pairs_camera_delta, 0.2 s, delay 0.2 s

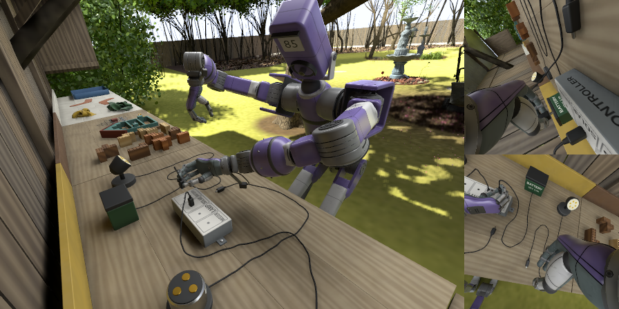R -106 -158 943, 57 61 55, -75 66 5, 23, tips 15 27 124, 21 66 125, 4 66 125, -12 67 122. L -159 95 739, -77 48 -42, 60 32 -74, 9, tips 16 -37 123, 21 -62 125, 4 -61 126, -12 -57 122. Base. Camera 513, -7 -89 -45

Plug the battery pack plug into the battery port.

R: position x=+0 y=+0 z=+0 rotation rx=-0.1 ry=-0.1 rz=+0.1 thumb thumb_x=+0 thumb_y=+0 thumb_z=+0 index index_x=+0 index_y=-1 index_z=+1 ring ring_x=+0 ring_y=+0 ring_z=+0 | L: position x=+1 y=+15 z=+8 rotation rx=-0.5 ry=-0.1 rz=+0.2 grip=-9 thumb thumb_x=+2 thumb_y=-22 thumb_z=-10 index index_x=-1 index_y=+15 index_z=-5 middle middle_x=+0 middle_y=+9 middle_z=-4 ring ring_x=+0 ring_y=+0 ring_z=+0 | base forward=+0 left=+0 turn_left=+0.0
